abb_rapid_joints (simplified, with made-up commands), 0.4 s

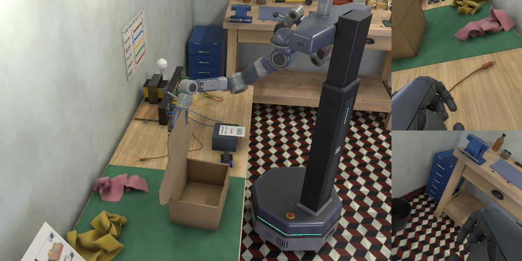R joints 53 43 -44 123 20 -114 50, 451 -300 194, 13 17 -98, 78 -62 -1, 9, tips 18 30 107, 18 64 108, 6 43 74, -10 40 66, -22 40 59. L joints 15 49 63 78 -61 -69 71, 350 669 51, 36 23 -91, 73 -67 12, 9, tips 17 -30 106, 18 -65 108, 7 -44 74, -10 -40 66, -21 -39 60. Torso joints 555. Base. Camera -757 1614 1089, 58 -58 -57, -72 -70 -1
T_ROB_R: MoveAbsJ [52.7,42.5,-43.7,122.5,20.5,-113.8,50.3], v10, fine, tool0;
T_ROB_R: g_MoveTo 9.1;
T_ROB_R: Set_thumb [17.5,29.8,106.7];
T_ROB_R: Set_index [17.5,64.4,107.8];
T_ROB_R: Set_middle [6.3,43.3,74.2];
T_ROB_R: Set_ring [-9.9,40.1,65.9];
T_ROB_R: Set_little [-21.9,39.6,59.0];
T_ROB_L: MoveAbsJ [14.5,49.0,62.8,78.1,-60.8,-68.6,71.3], v10, fine, tool0;
T_ROB_L: g_MoveTo 9.3;
T_ROB_L: Set_thumb [17.5,-30.0,106.0];
T_ROB_L: Set_index [17.7,-64.6,107.6];
T_ROB_L: Set_middle [6.6,-43.9,74.0];
T_ROB_L: Set_ring [-9.7,-40.1,65.5];
T_ROB_L: Set_little [-21.4,-39.3,59.7];
Set_torso [555.4];
Set_base [0.0,0.0,0.0];

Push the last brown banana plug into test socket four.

T_ROB_R: MoveAbsJ [52.7,42.5,-43.7,122.6,20.5,-113.9,50.3], v10, fine, tool0;
T_ROB_R: g_MoveTo 9.3;
T_ROB_R: Set_thumb [17.5,29.7,106.7];
T_ROB_R: Set_index [17.3,64.4,107.5];
T_ROB_R: Set_middle [6.2,43.4,73.9];
T_ROB_R: Set_ring [-9.9,40.0,65.8];
T_ROB_R: Set_little [-21.4,39.7,58.6];
T_ROB_L: MoveAbsJ [33.4,58.0,55.1,52.1,-71.2,-61.4,83.6], v300, fine, tool0;
T_ROB_L: g_MoveTo 9.1;
T_ROB_L: Set_thumb [17.2,-30.2,105.8];
T_ROB_L: Set_index [17.1,-64.4,107.5];
T_ROB_L: Set_middle [6.6,-44.0,74.2];
T_ROB_L: Set_ring [-9.7,-39.9,66.1];
T_ROB_L: Set_little [-21.5,-39.3,59.5];
Set_base [0.2,0.1,0.0];
